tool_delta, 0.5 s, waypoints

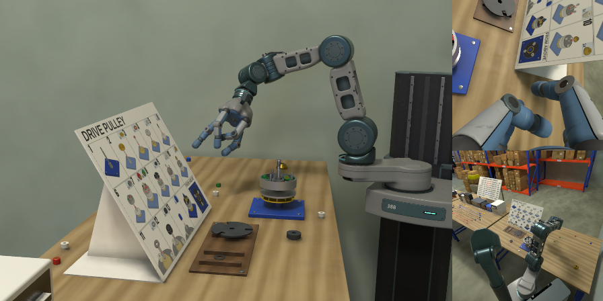R -9 312 1528, -35 77 -53, -79 6 61, 53, tips 0 29 121, 20 0 157, 0 100 154, -20 0 158. Base. Camera 473, 0 21 98, 100 -1 0

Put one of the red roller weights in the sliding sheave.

R529627567467493440499t500500500i500500500m500500500r500500500 B500500500
